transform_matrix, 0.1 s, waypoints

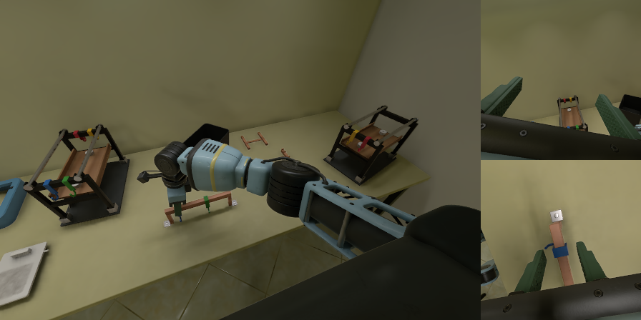R 559 50 89, 0 17 -98, 100 -1 0, 46. L 406 402 616, 99 -12 -7, -14 -92 -37, 110. Base. Head -20 44. Camera 159 -28 639, 68 -25 -70, -34 -94 0
right matrix: 0.008 1.000 -0.002 0.559 0.985 -0.008 0.175 0.050 0.175 -0.003 -0.985 0.089; gripper: 0.046
left matrix: 0.019 -0.135 0.991 0.406 -0.371 -0.921 -0.118 0.402 0.928 -0.366 -0.068 0.616; gripper: 0.110
base: 0.000 0.000 0.000
head: -0.348 0.769

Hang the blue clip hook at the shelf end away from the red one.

right matrix: 0.020 1.000 0.003 0.559 0.984 -0.020 0.176 0.052 0.176 -0.001 -0.984 0.075
left matrix: 0.021 -0.135 0.991 0.406 -0.372 -0.921 -0.117 0.401 0.928 -0.366 -0.069 0.616
head: -0.338 0.767
